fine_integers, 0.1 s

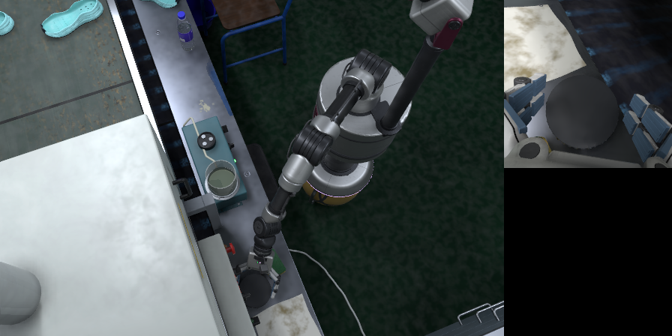R 626 488 76, 43 63 -65, 83 -55 0, 120. Camera 686 672 1726, -12 -35 -93, -93 35 -1
62583,48760,7603,-22379,-12001,-10410,12000

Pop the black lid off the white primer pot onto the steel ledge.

60820,46338,10503,-22490,-12031,-10213,12000
